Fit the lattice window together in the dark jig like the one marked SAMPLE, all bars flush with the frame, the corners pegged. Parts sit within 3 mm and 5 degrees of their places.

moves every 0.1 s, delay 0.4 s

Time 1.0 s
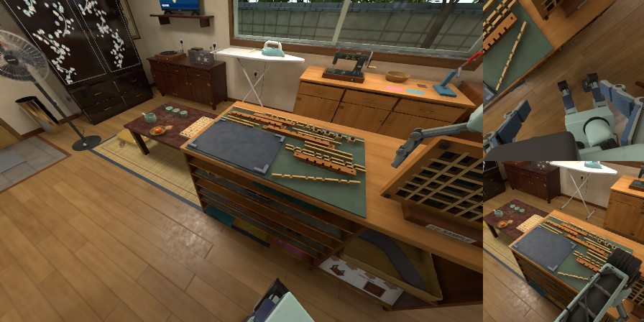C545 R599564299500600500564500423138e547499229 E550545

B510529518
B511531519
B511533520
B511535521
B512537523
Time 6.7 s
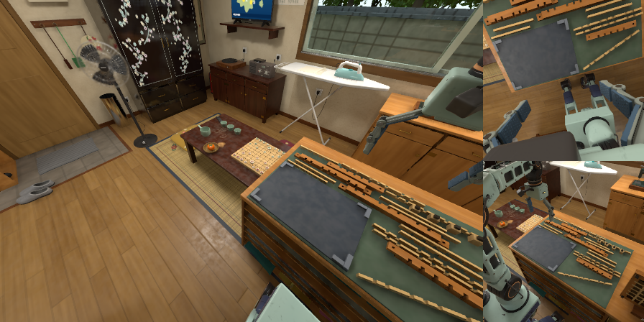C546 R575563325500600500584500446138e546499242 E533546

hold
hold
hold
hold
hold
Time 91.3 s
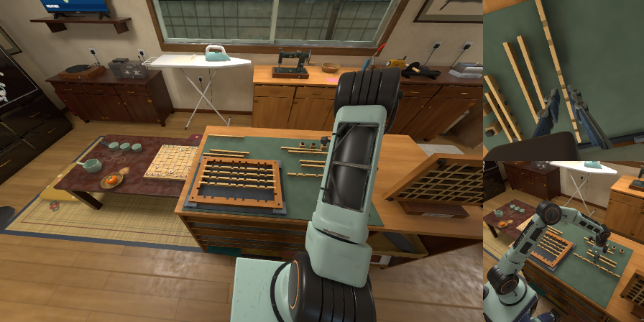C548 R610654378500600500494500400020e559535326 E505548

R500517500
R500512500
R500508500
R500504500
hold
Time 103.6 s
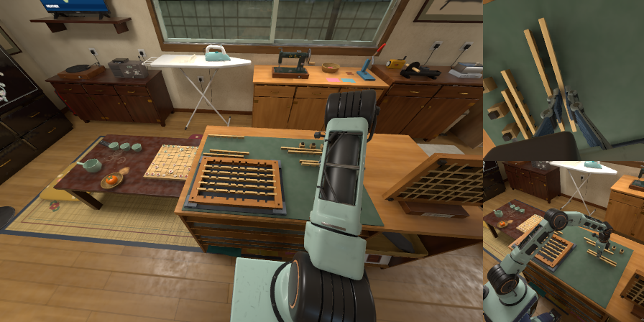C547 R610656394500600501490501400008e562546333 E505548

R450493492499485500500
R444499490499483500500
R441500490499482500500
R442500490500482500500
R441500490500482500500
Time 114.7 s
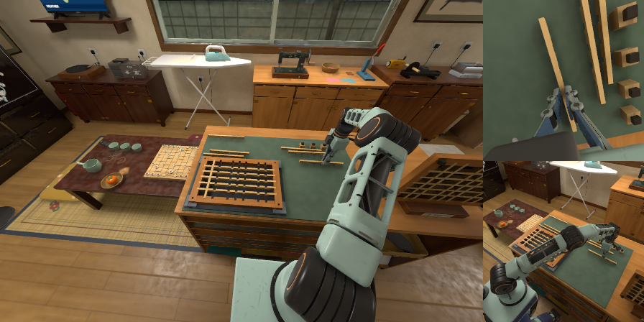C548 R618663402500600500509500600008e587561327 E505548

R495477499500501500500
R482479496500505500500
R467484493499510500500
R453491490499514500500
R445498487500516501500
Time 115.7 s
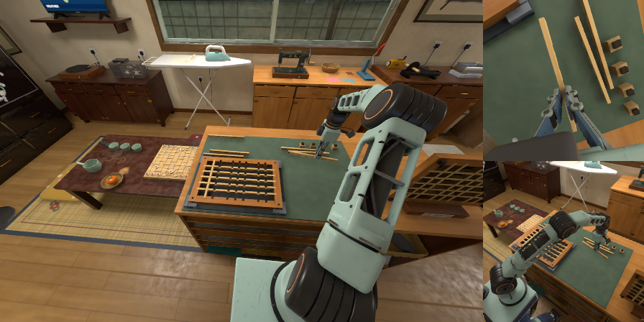C547 R592648396500600501535499594008e574536321 E505548

R442500487500517500500
R441499487499518500500
R442500487499518501500
R442500487500518501500
R441500486500518500500
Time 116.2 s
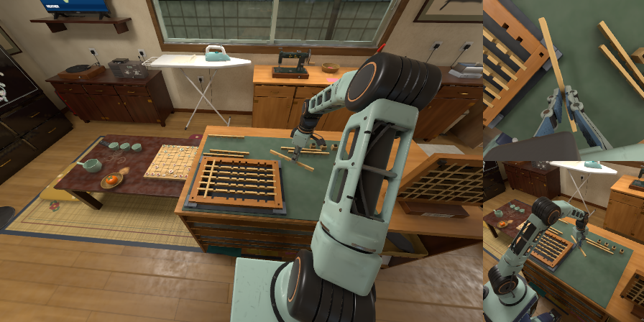C548 R560648389500600500565499576008e556525319 E505548

R442500487500518500500
R441501487500518501500
R442500487500518501500
R441499486499518500500
R441500486499517500500
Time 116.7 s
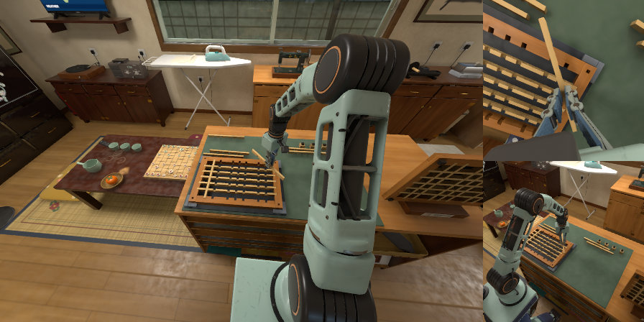C547 R531648382500600500585500553008e538521316 E505548

R441500487500518501500
R442500487500518501500
R445501487500517500500
R450504489500516500500
R462508491500513500500
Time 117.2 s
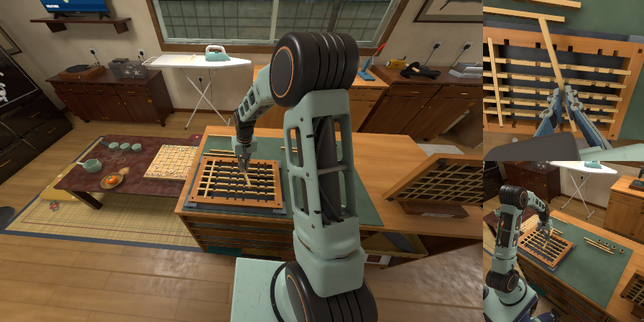C548 R498648375500600500598500522008e520520313 E505548

R478513495500507501500
R490513498
R497507500
hold
hold
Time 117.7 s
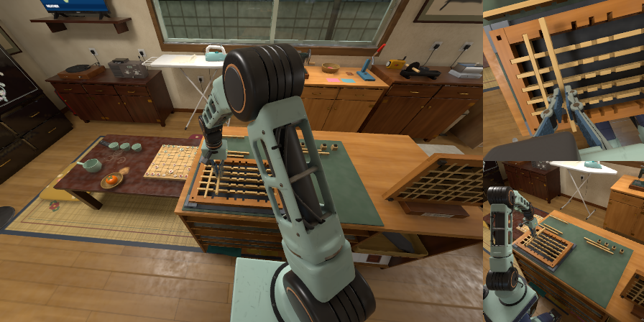C548 R473651369500600500600500493008e506524312 E505548

hold
R500500500
R500502500
R500503500
R500505500
R500506499
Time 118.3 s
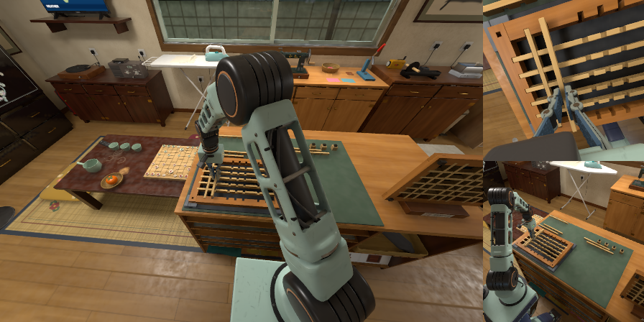C548 R471654369499600500600501493008e505525313 E505548

R500506500
R500505500
R500505500
R500505500
R500506500
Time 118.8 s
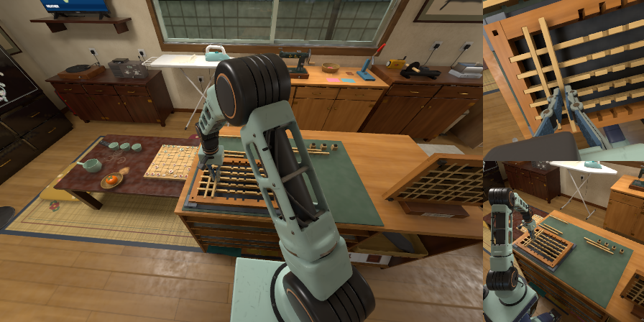C548 R471656369499600500600500493008e505527314 E505548

R500506500
R500506500501500499500
R500504500
R500503500
hold
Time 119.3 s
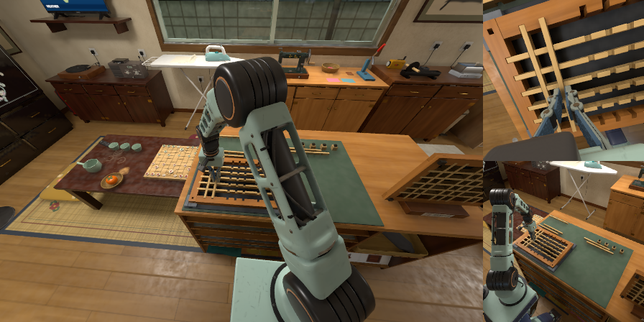C548 R471659369499600500600501493008e504528315 E505548

hold
R500500500
hold
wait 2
R500500500500500500511
hold
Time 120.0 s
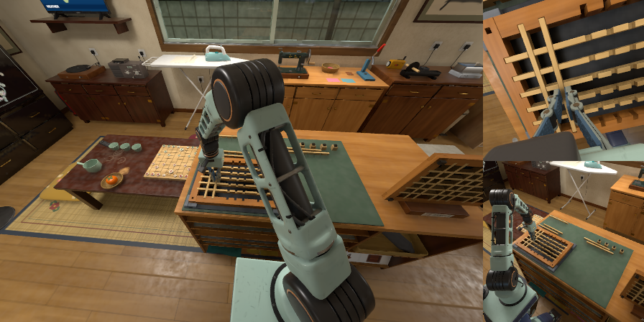C548 R471660369500600500600500493008e503528315 E505548

hold
hold
R500499500
R500494500
R500489500
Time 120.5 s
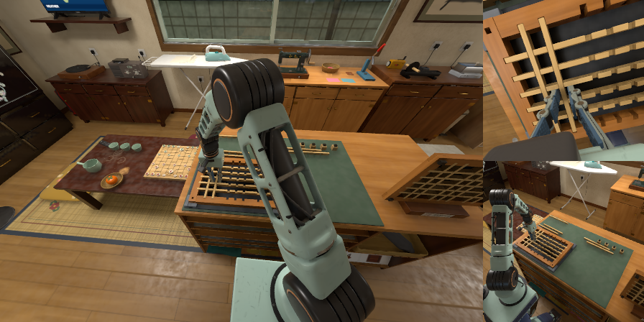C548 R471660369500600500600500493019e503528315 E505548

R500486500
R503486500
R514489499
R527495498
R536498498
R539499497
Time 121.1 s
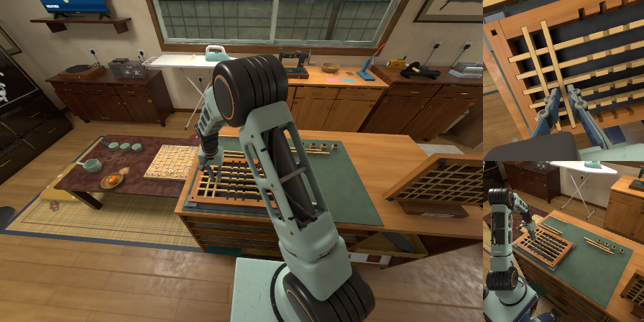C548 R471655369500600501600500493019e505525313 E505548

R536500497
R532500497
R523500498
R515500499
R507500499
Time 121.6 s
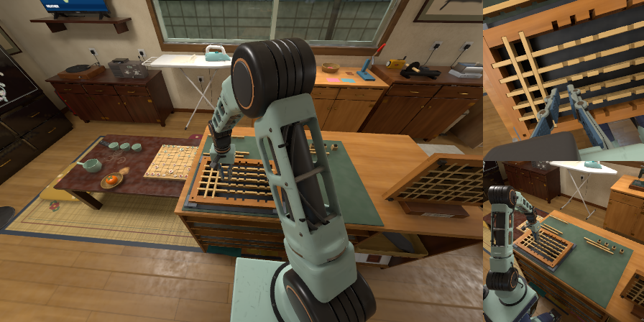C547 R489653368500600501600500493019e514520311 E505548

hold
hold
hold
hold
B500503500
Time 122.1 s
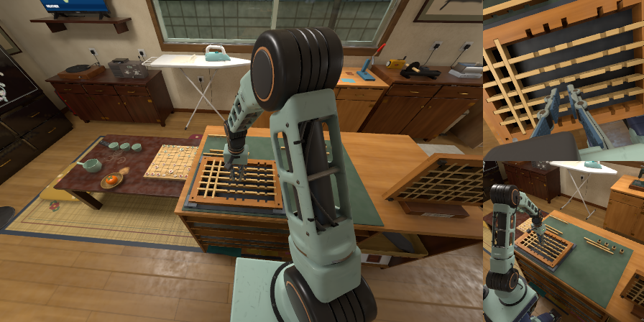C548 R497653367500600501600500493019e518518310 E505548

B500507500
B500513500
B500518500
B500522500
B500525500
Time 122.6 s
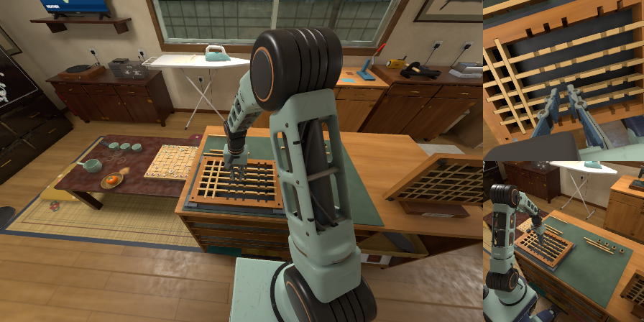C548 R496653367500600500600500493019e518518310 E505548

B500528500
B500531500
B500534500
B500536500
B500536500
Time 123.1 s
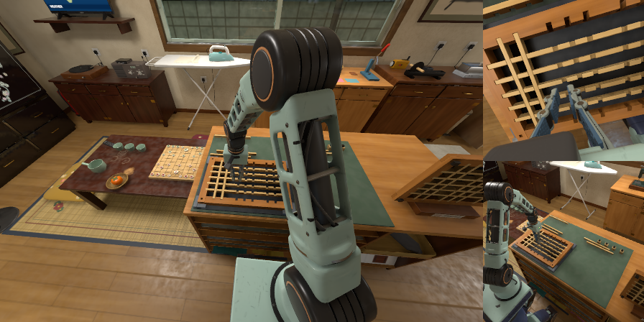C548 R496653367500600500600500493019e518518310 E505548

B500536500
B500536500
B500535500
B500533500
B500531500
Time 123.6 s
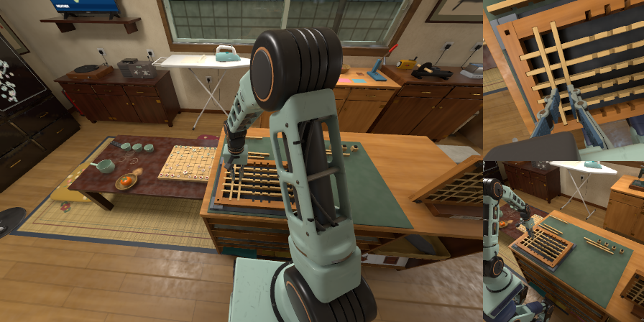C548 R496653367500600500600500493019e519518310 E505548

B500528500
B500524500
B500520500
B500516500
B500511500
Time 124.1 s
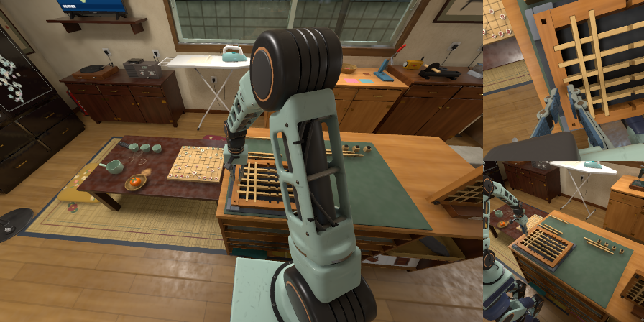C548 R497653367500600500600500493019e518518310 E505548

B500506500
hold
hold
hold
hold
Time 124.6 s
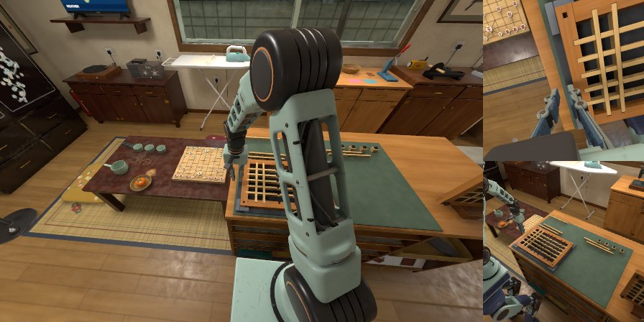C548 R497653367500600500600500493019e518518310 E505548

R505500509500495499500
R510500519500490498500
R516500531500484497500
R521500540500478496500
R525500547501475495500
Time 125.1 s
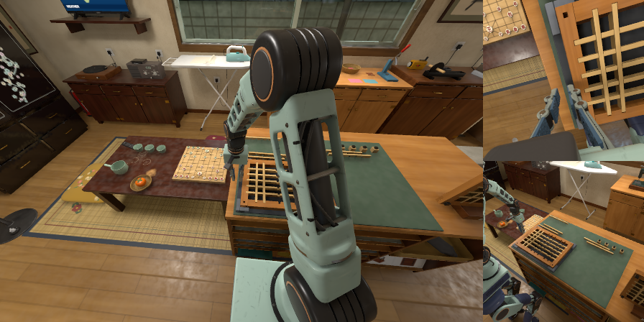C547 R497653368501600501600499496019e518519311 E505548

R526500551502473495500
R526500552503472495500
R527500552503472495500
R526500550504473495500
R526499552505472495500
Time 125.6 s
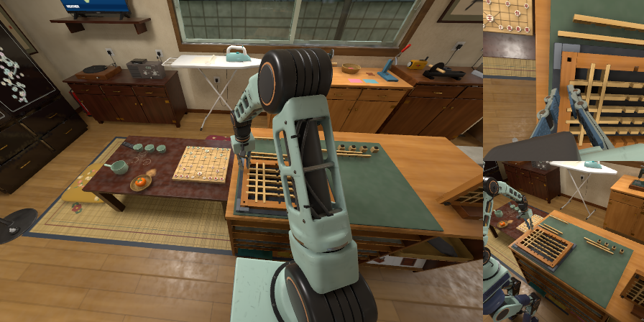C547 R509653390508600503593492536019e523528322 E505548

R525499552505472496500
R526500551505473497500
R526500551505473498500
R526500552506472498500
R523500549506474498500
